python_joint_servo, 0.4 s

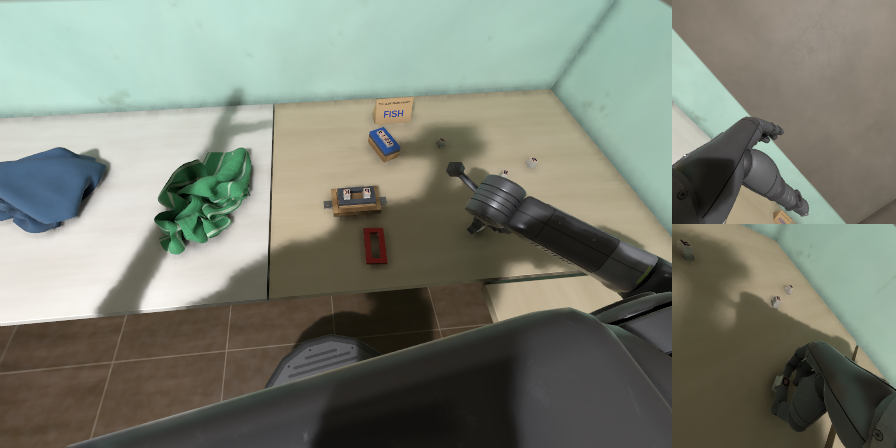R joints -6 62 -14 124 20 -101 107, 310 -442 814, -1 0 -100, 27 -96 0, 5, tips 18 32 106, 19 60 108, 6 43 70, -10 40 62, -21 40 56. L joints 14 47 30 135 77 -52 89, 397 268 1281, 40 -91 8, -91 -40 -11, 96, tips 15 12 123, 21 -106 124, 4 -106 125, -13 -107 122, -28 -104 102. Torso joints 309. Base. Head -14 57. Camera 71 -18 1385, 50 -13 -86, -25 -97 1
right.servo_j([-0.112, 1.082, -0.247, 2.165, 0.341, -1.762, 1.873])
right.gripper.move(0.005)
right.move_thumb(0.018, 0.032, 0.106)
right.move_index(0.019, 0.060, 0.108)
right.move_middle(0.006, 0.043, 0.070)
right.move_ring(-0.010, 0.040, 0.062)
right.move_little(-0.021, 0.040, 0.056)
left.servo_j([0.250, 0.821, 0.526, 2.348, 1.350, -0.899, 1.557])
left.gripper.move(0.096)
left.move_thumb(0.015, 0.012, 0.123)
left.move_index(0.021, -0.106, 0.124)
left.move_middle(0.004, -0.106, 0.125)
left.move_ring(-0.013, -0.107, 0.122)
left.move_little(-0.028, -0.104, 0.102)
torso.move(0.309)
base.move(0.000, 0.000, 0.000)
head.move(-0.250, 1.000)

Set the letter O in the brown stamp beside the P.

right.servo_j([-0.103, 1.117, -0.187, 2.222, 0.407, -1.823, 1.860])
right.gripper.move(0.000)
right.move_thumb(0.019, 0.035, 0.105)
right.move_index(0.019, 0.055, 0.105)
right.move_middle(0.007, 0.043, 0.065)
right.move_ring(-0.010, 0.041, 0.057)
right.move_little(-0.021, 0.041, 0.052)
head.move(-0.253, 1.000)
